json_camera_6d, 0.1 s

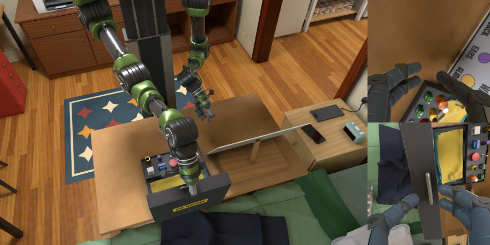R 19 203 927, 3 53 85, -26 -81 52, 29, tips 0 -23 145, 12 22 146, -12 22 146. L 113 -21 1376, 23 72 66, 64 39 -66, 22, tips 0 20 146, 12 -19 147, -12 -19 147. Base. Camera 1198, -4 -63 -77
{"right": {"position": [0.019, 0.203, 0.927], "rotation": [-0.966, 0.234, -0.111, -0.257, -0.813, 0.523], "gripper": 0.029, "thumb": [0.000, -0.023, 0.145], "index": [0.012, 0.022, 0.146], "middle": [-0.012, 0.022, 0.146]}, "left": {"position": [0.113, -0.021, 1.376], "rotation": [0.730, -0.572, 0.374, 0.645, 0.394, -0.655], "gripper": 0.022, "thumb": [0.000, 0.020, 0.146], "index": [0.012, -0.019, 0.147], "middle": [-0.012, -0.019, 0.147]}, "base": [0.000, 0.000, 0.000]}

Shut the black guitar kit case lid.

{"right": {"position": [0.019, 0.205, 0.930], "rotation": [-0.966, 0.234, -0.111, -0.257, -0.813, 0.523], "gripper": 0.026, "thumb": [0.000, -0.021, 0.145], "index": [0.012, 0.021, 0.146], "middle": [-0.012, 0.021, 0.146]}, "left": {"position": [0.113, -0.021, 1.376], "rotation": [0.730, -0.572, 0.374, 0.645, 0.394, -0.655], "gripper": 0.022, "thumb": [0.000, 0.020, 0.146], "index": [0.012, -0.019, 0.147], "middle": [-0.012, -0.019, 0.147]}, "base": [0.000, 0.000, 0.000]}
